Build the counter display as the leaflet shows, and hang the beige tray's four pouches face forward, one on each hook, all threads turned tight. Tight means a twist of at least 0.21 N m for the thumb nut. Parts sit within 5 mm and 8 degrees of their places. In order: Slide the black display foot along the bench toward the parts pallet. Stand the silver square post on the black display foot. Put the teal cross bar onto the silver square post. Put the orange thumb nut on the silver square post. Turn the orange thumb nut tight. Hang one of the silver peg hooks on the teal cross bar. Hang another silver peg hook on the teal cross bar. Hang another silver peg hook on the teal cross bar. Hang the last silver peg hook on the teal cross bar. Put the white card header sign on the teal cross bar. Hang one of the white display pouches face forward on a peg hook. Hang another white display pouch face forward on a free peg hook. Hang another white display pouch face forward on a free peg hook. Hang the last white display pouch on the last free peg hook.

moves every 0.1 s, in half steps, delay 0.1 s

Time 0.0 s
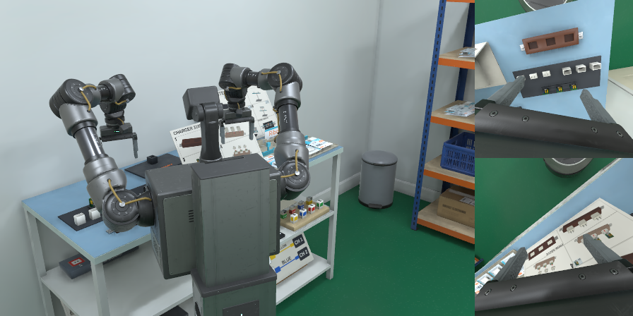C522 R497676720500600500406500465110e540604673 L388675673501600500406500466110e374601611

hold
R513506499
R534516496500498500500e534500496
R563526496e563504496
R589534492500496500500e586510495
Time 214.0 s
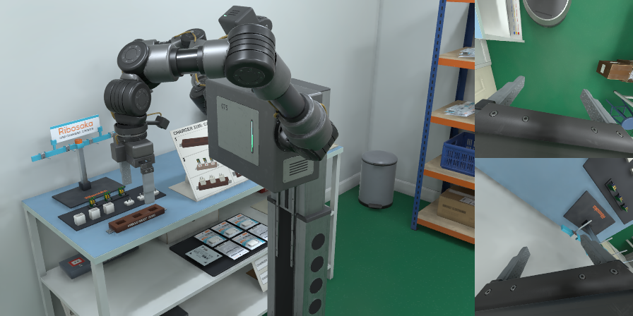C522 R381659771466594503507506400100e464584755 L440625504500600501553501415110e504550502

R505498503 B472502438
R504498501 L502498500 B469502431
R504498501500502500500 L502500500 B466502425
B464503422
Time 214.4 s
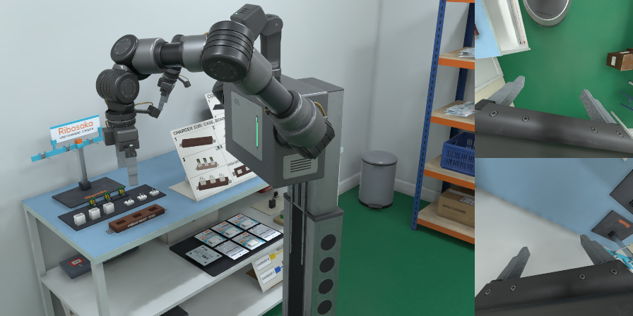C522 R425660803467594510487506401100e503584771 L430625530500600501536500407110e492550515

R504498501 B463503418
L502498500 B463503418
R502498499 B464503422
B465503423
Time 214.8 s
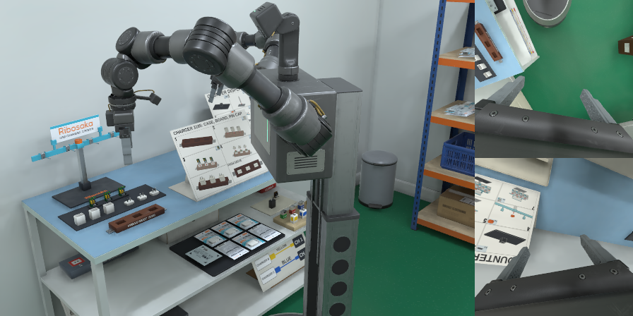C522 R486660830471594517463505407100e554584779 L425625563500600500512500401110e482550534

B467502428
B470502435
B473502441
R496498499 B477501449
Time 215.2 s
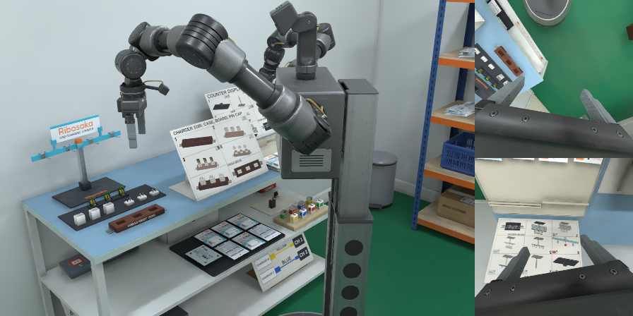C522 R540659840474594523446505416100e596584776 L427625590500600500492500400110e477550550

L499502498 B482501461
L497502495 B487501470
R495498497 B492501480
R492500498
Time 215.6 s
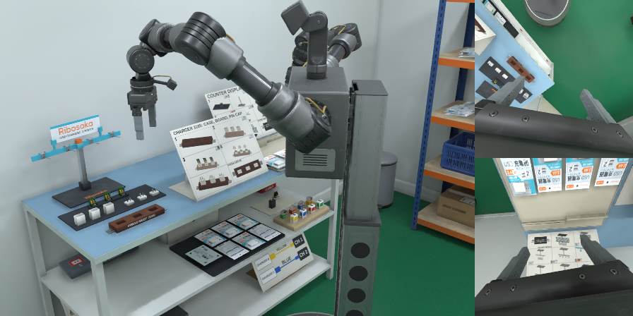C522 R565659840476594525438505422100e615584773 L431625602500600500483500401110e476550558

L497502497
R494500499500498500500
hold
hold
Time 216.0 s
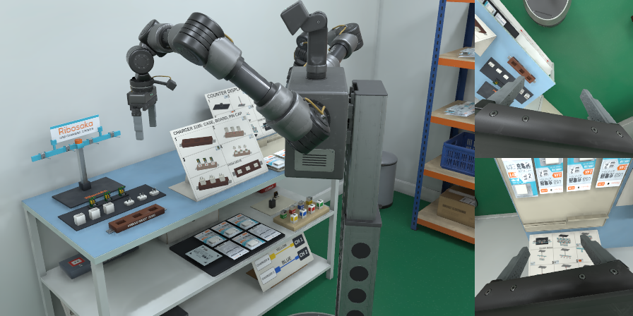C522 R564659840476594525439505421100e615584773 L430625602501600500483500401110e476550558

hold
hold
hold
hold
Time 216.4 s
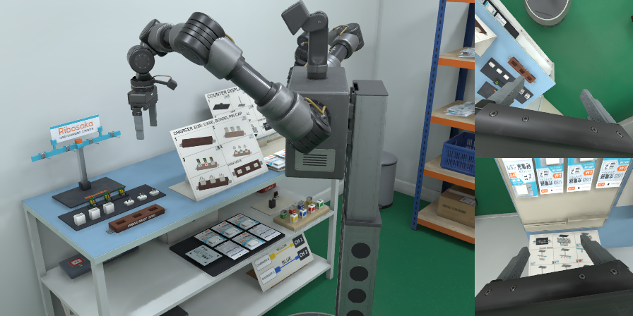C522 R564659840476594525439505421100e616584773 L430625602501600500483500401110e476550558

hold
R504502499
R515518500
R529538499500502500500
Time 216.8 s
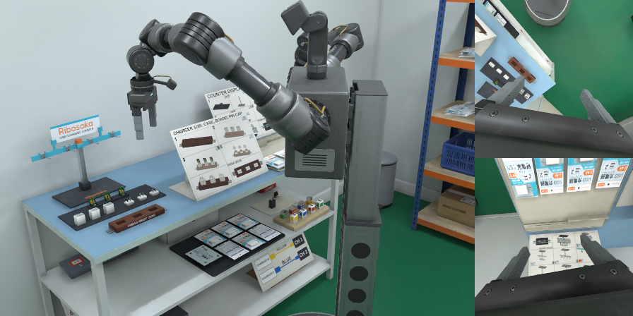C522 R565661840476594525439505421100e616584772 L430625602501600500483500401110e476550558

R543562501501506502500
R551580501501508504500
R556592500501508504500
R558596500501508504500
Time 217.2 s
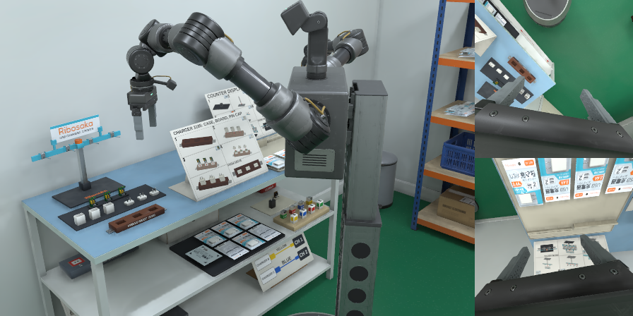C522 R575676841475593526435504424100e622592771 L430625602501600500483501401110e476550558

R558594500503508505500
R558594498502508507500
R559594497502508507500
R561590497501508504500
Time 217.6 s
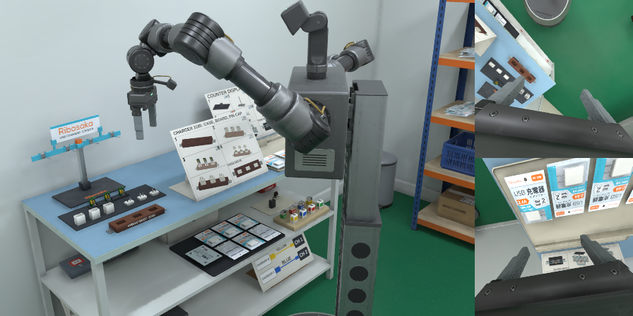C522 R586695841473592529431502428100e627603769 L430625602501600500483501401110e476550558

R561588495501508504500
R557582496501508504500
R547566495501506504500
R534546496501504502500
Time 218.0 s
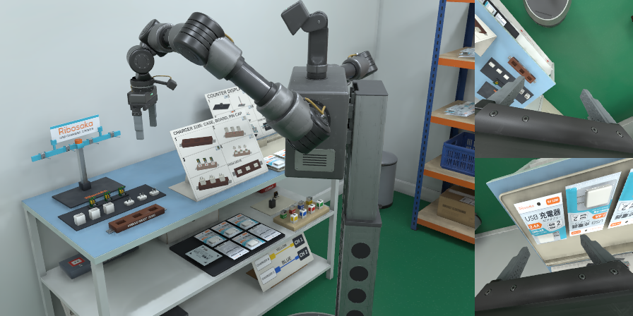C522 R597712840471591530427500431100e630614767 L430625602501600500483500401110e476550558

R517524496
hold
hold
R500498500
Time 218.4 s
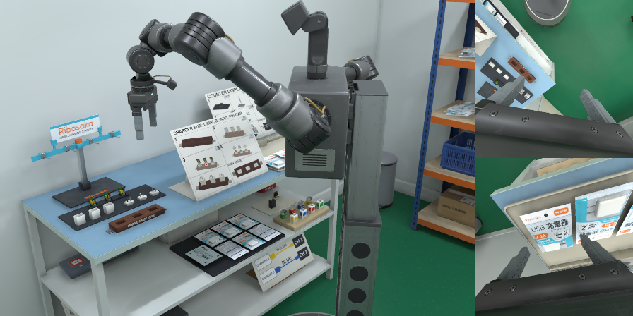C522 R600715840471591531427500432100e631617767 L430625602501600500483500401110e476550558

hold
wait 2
R501518502
R501536504498500500500
R499546504
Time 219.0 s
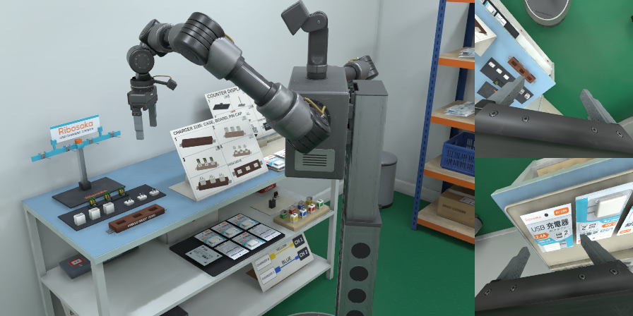C522 R600717840471591531427500432100e629619768 L430625602501600500483501401110e476550558

R499544504
R500536502
R500526498
R503514497
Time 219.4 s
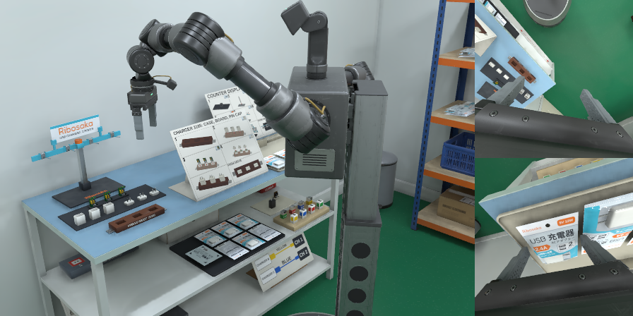C522 R600725841471591530427499432100e627625769 L430625602501600500483500401110e476550558

hold
R500500500
R500500500500500500493
hold
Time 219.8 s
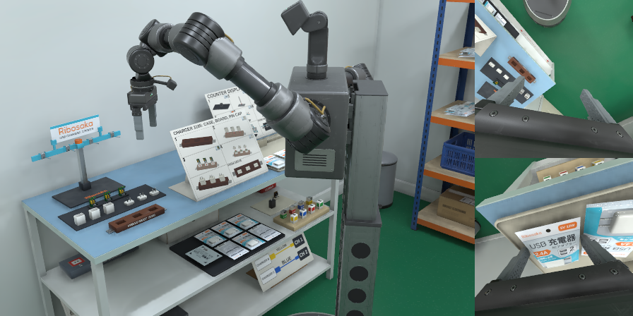C522 R600727841471591530427499432100e627625769 L430625602501600500483500401110e476550558

hold
R500500500500500500493
hold
R500500500500500498493
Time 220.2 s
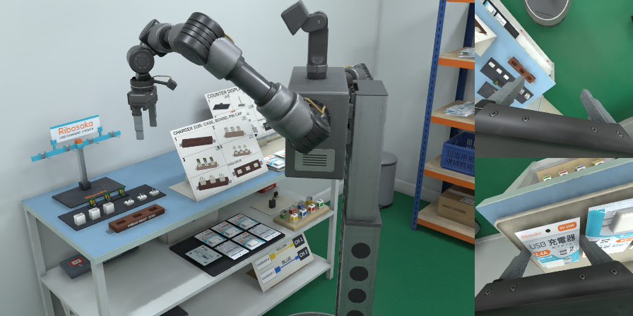C522 R600727841471591530427499432093e627625769 L430625602501600500483500401110e476550558

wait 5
R502502500
hold
hold
R500478500
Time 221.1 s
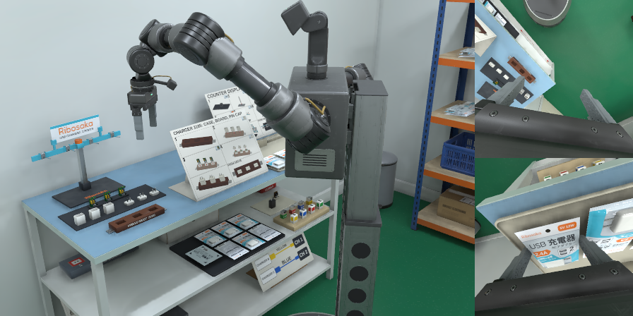C522 R600727841471591530427500432093e627625769 L430625602501600500483500401110e476550558

R498450500500498500500
R488422499507486498500
R478406498514474495500
R461396498521462491500
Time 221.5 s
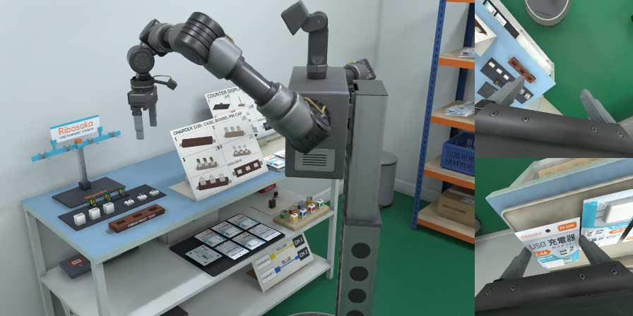C522 R599716841471590531431503428093e630615767 L430625602501600500483500401110e476550558

R447396497526454488500
R433402497531448485500
R425408495533446484500
R417416495534446482500
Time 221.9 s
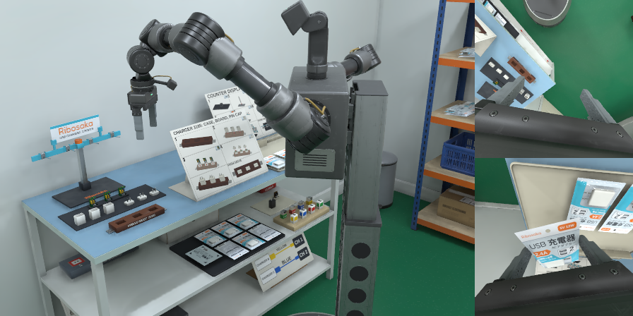C522 R588695840468587538458523412093e632599765 L430625602501600500483500401110e476550558

R413422492536446480500
R407428491538446479500
R405432490539444477500
R401436491539444475500
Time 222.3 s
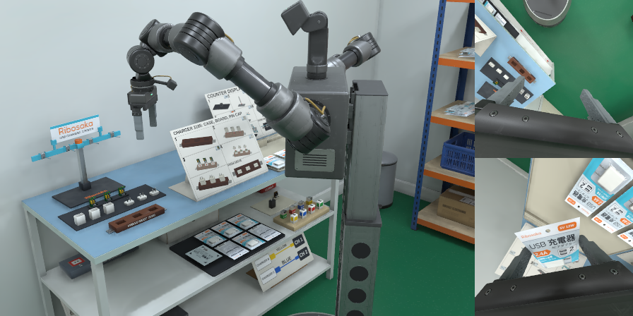C522 R570680838464581547498549413093e628589765 L430625602501600500483500401110e476550558

R402442489540448473500
R398446488540450471500
R396450488541450469500e462486525
R392456485541450469500
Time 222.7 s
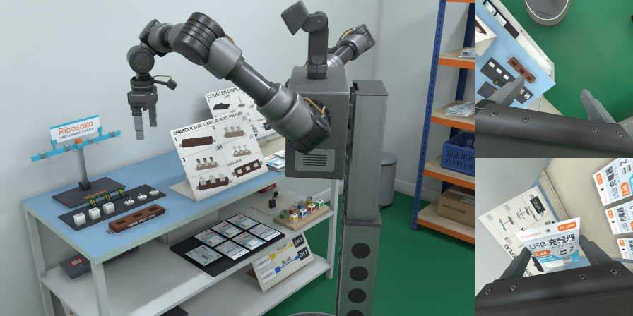C522 R550668836460574554538567437093e621584768 L430625602500600500483500401110e476550558

R392460485543452470500
R389466484543454468500
R389472482541458467500
R385478481541460467500
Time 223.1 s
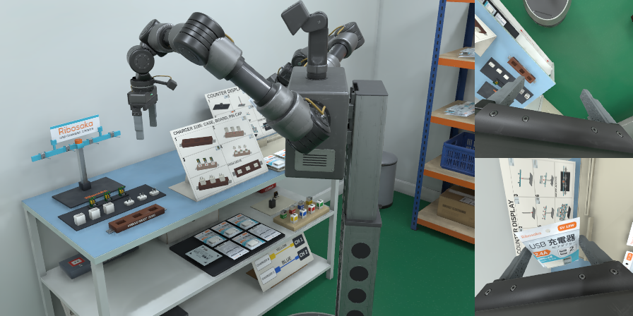C522 R528661832456566561569569476093e610583776 L430625602500600500483500401110e476550558

R387482481540464467500
R387488481537466468500
R393492481534470472500
R415496486526478478500
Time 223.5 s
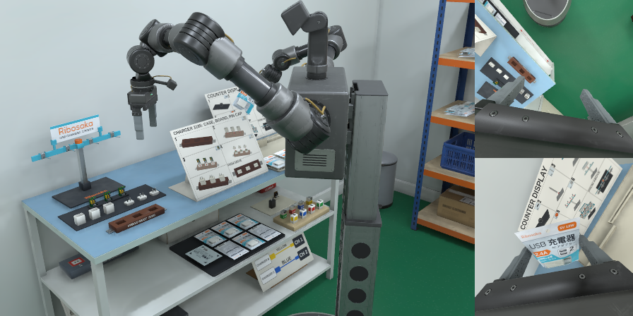C522 R505658828454558567584552513093e594591785 L430625602500600500483500401110e476550558

R439496488519486484500
R469498494510492492500
R490498498
hold
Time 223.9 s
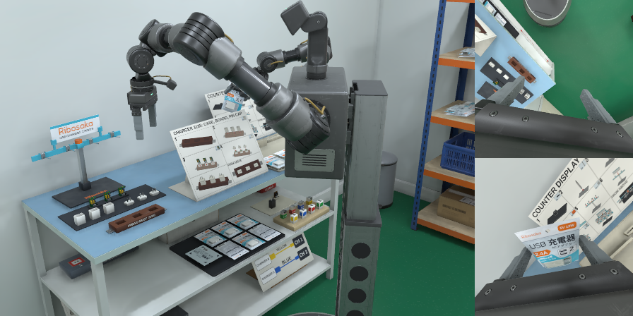C522 R494657826453555569587542526093e587598788 L430625602501600500483500401110e476550558

hold
hold
B500500505
B500500519
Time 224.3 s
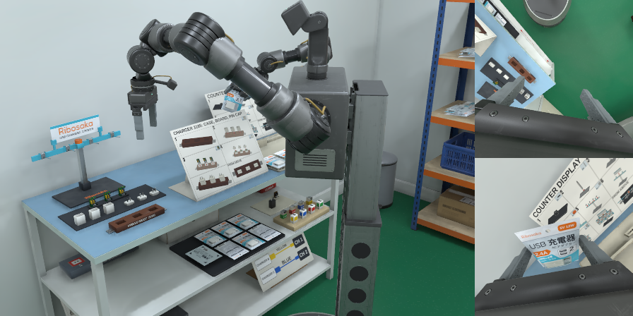C522 R494657826453555569587542526093e587597788 L430625602501600500483500401110e476550558

R499498498 B500500538
R495498495 L500500494 B500500551
L498502491 B500500555
R497498495 B500500550
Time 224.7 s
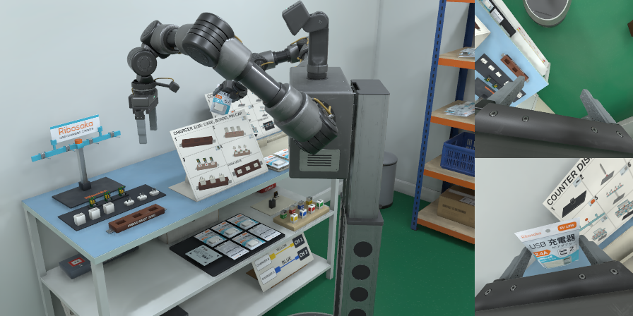C522 R472657815445555563583542536093e565598789 L434625586500600500494500400110e487550545

B500500535
R505500503 B500500517
R506502508 L502496509
L500498506
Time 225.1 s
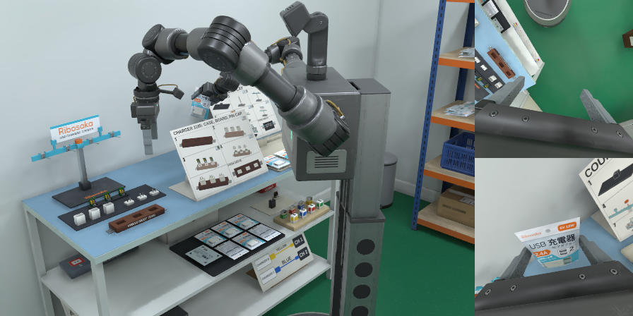C522 R456657805440555558580542543093e555598788 L438625573500600501503501400110e492550540

hold
hold
hold
R478494490502498499500
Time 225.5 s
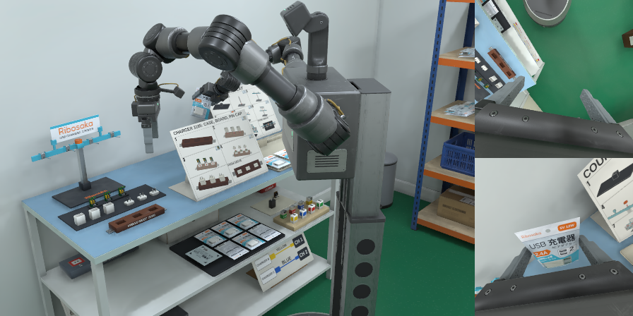C522 R457657806440555558580542543093e555598788 L438625574500600500503500400110e492550540

R452492486504498499500
R422488476507496496500
R401486466510494494500
R394486456512494493500
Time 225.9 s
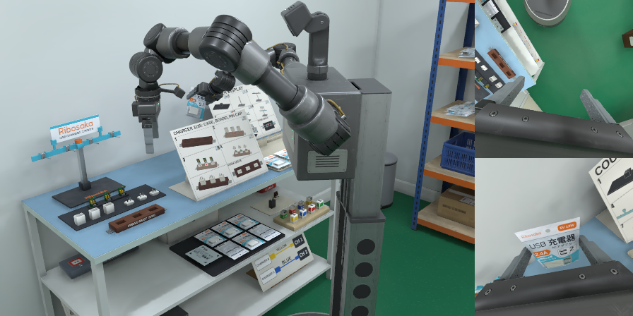C522 R446655802439554559580539547093e542613789 L439625574500600500503500400110e492550540

R393486450514494493500e363604469
R398486441514492493500e368564458
R401486435514490493500e381526455
R405492426517490492500e389492457
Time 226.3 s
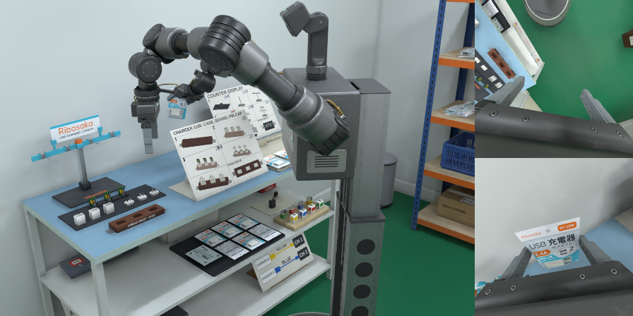C522 R425653792439552560579530554093e516628781 L438625574500600500503500400110e492550540

R411494421517490492500e397462453
R416496416517490492500e401442450
R425500415515490489500e405434443
R433506408515490489500e405432434
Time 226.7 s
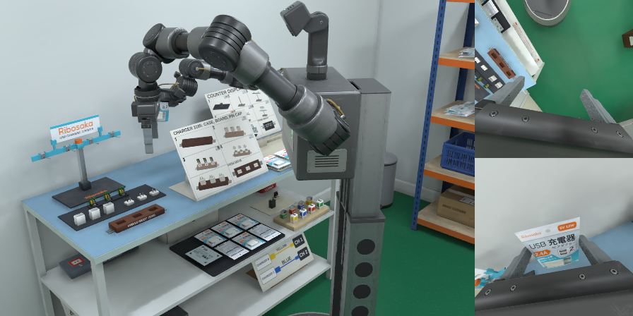C522 R408653776438549561576519562093e495618770 L438625574500600500503500400110e492550540

R438510405517490490500e406434422
R442518405517492490500e409452411
R444526405517492490500e415468404
R447542408515492491500e425488404 L500500500
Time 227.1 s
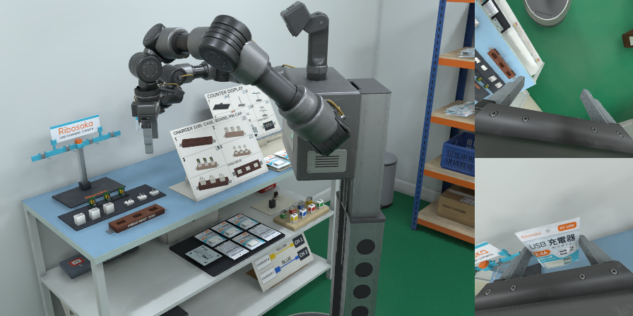C522 R395655757437545563573506568093e478608753 L438625574500600500503500400110e492550540

R448554412515492491500
R452570428513492491500
R454586445513492491500
R458598469510494494500
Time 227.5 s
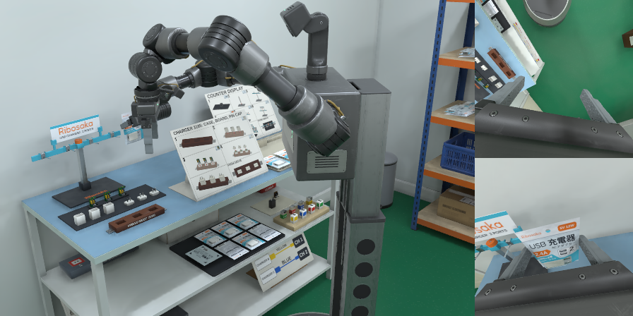C522 R385667740437543564569495572093e467613735 L438625574500600500503500400110e492550540

R462600488507496496500
R471584501
R480562505
R492532506
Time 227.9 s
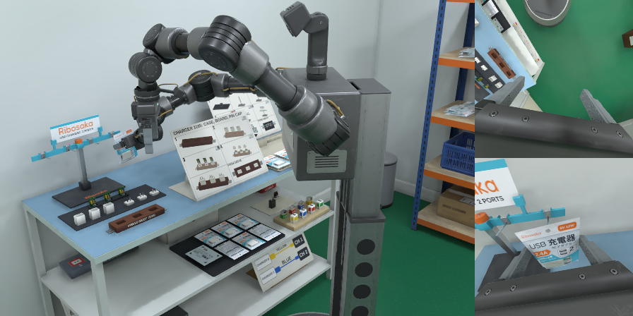C522 R378685737437541565568489573093e464623727 L438625574500600500503500400110e492550540

R500512502
hold
hold
hold
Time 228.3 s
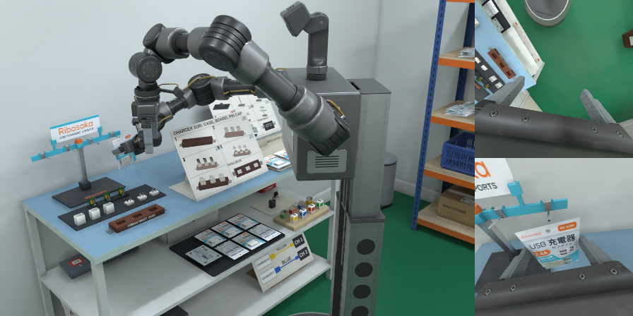C522 R377688738436542565567490573093e464624727 L438625574500600500503500400110e492550540

R500500502
R499500504
R496498507
R494496509
R494494509500502502500
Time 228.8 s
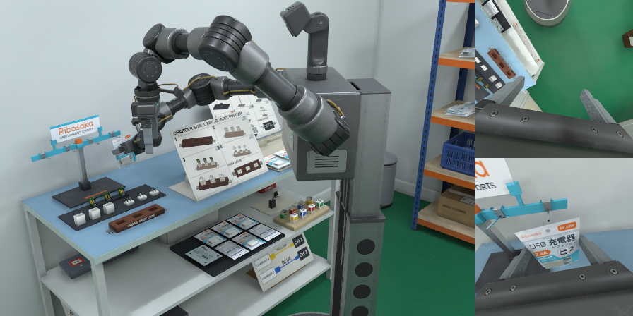C522 R377688739436542565567490573093e464624728 L438625574500600500503500400110e492550540

R496496509
R494496509
R494498509
R492498508
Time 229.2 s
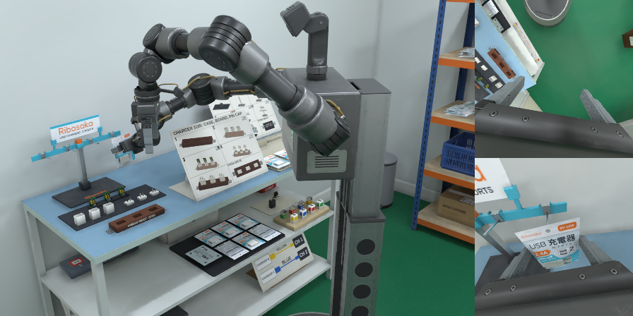C522 R375687741437541565568490572093e464624728 L438625574500600500503500400110e492550540

R492500508
R492500508
R492502508
R494502509
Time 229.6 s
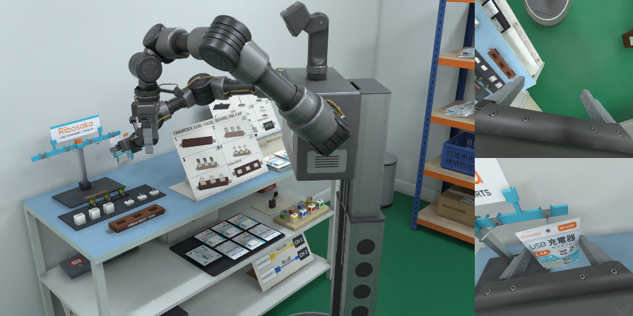C522 R373687742437541565568490573093e464624727 L438625574500600500503500400110e492550540

R496502509
R498504508
R500504508
R499504506
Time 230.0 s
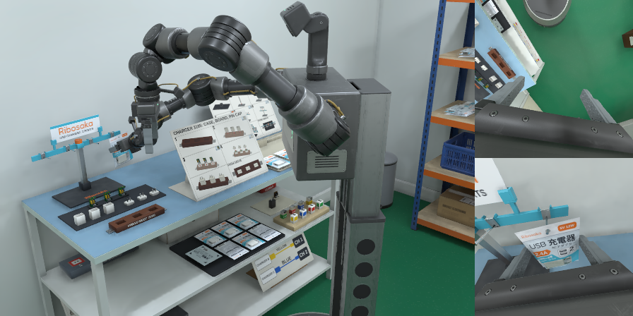C522 R372688744437541565568490573093e464624727 L438625574500600500503500400110e492550540

R498504508
R500506506
R501504504
hold
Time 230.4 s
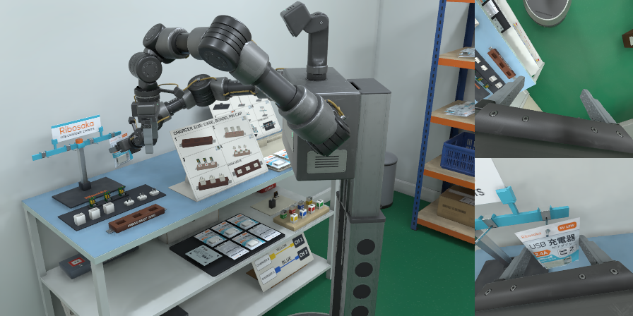C522 R372689745437541565568490572093e464625727 L438625574500600500503500400110e492550540

hold
hold
R500500500500500500513
hold
hold
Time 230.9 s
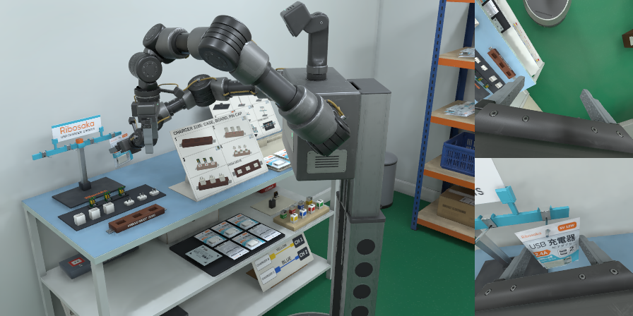C522 R372689745437541565568490572104e464625727 L438625574500600500503500400110e492550540

hold
R505500495500500500496
R511498488
R514490485500500500493
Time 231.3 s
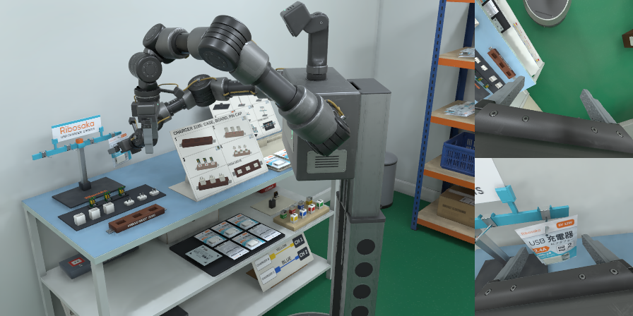C522 R373689744437541565568490573101e464625728 L438625574500600500503500400110e492550540

R507474487500500500493
R502464492500502500493
R497466495500502500493
R499476498500500500493
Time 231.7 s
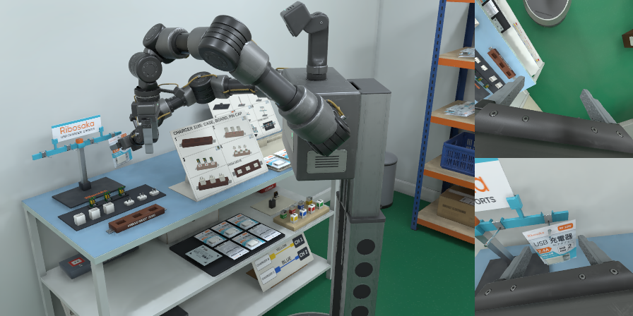C522 R374683743437541566569490572087e464622728 L438625574500600500503500400110e492550540

R499486498500500500493
R500496500500500500493
R500500500500500500493
R500500500500500500493
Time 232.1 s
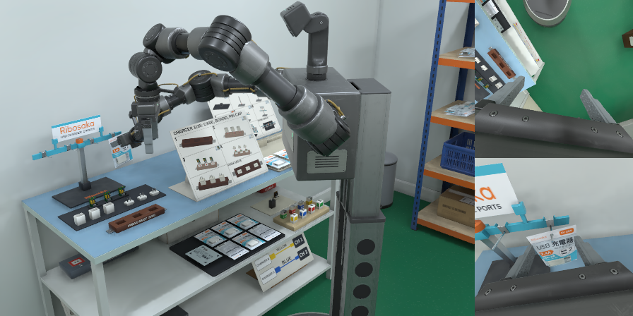C522 R374682742437541565568490572073e464621729 L438625574500600500503500400110e492550540

R500498500500500500493
R500500500500500500493
R500500500500500500493
R500500500500500500493
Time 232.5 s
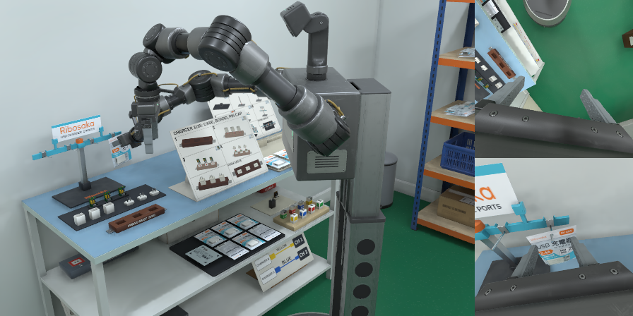C522 R374682742437542565568490572059e464621729 L438625574500600500503500400110e492550540

R500498500500500500496
hold
hold
R500498500
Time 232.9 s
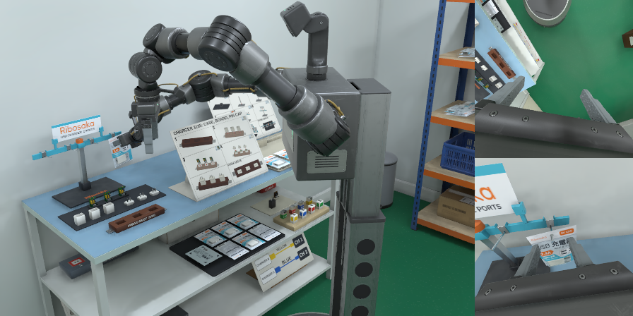C522 R374682742437542565568490572055e464621729 L438625574500600500503500400110e492550540

hold
hold
hold
hold
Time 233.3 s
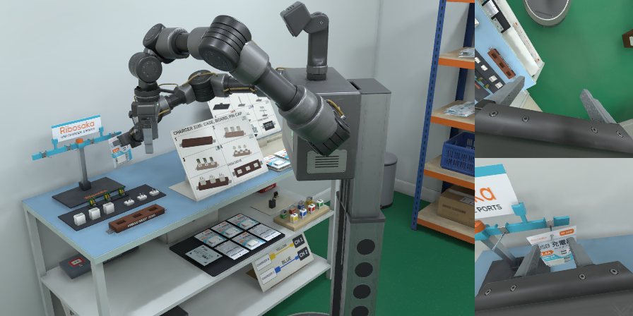C522 R374682742437542565568490572055e464621729 L438625574500600500503500400110e492550540

hold
R495494505
R489490510
R489492512
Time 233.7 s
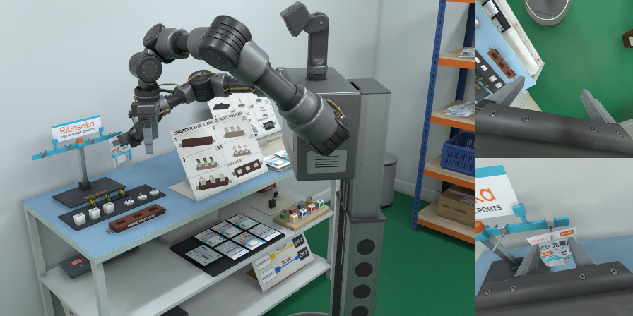C522 R372681743437542566569490572055e464620728 L438625574500600500503500400110e492550540

R494498507500498500500
R495500505
R497500503
R497502503
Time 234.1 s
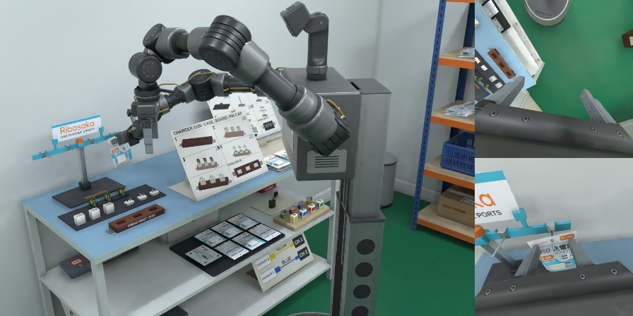C522 R371680744436541565568490573055e464620729 L438625574500600500503500400110e492550540

hold
R498500501
R498500501
R497500503
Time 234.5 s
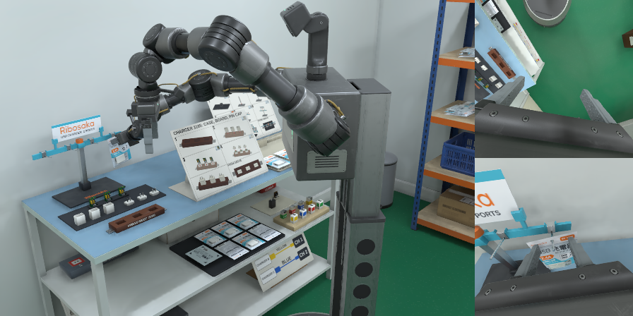C522 R371681745436542565568490573055e464620728 L438625574500600500503500400110e492550540

hold
hold
R502498499
R519496484e502490500
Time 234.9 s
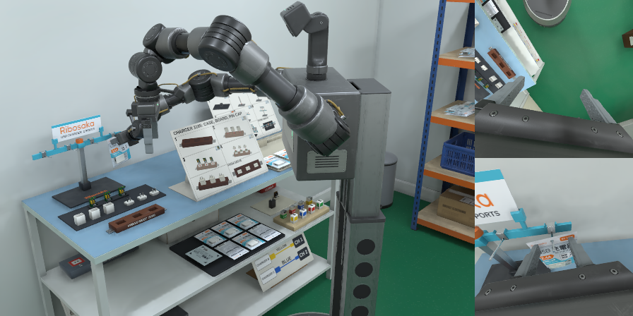C522 R371681745436542565568490573055e464620728 L438625574500600500503500400110e492550540

R537490470
R553472472
R562450491
R562432524
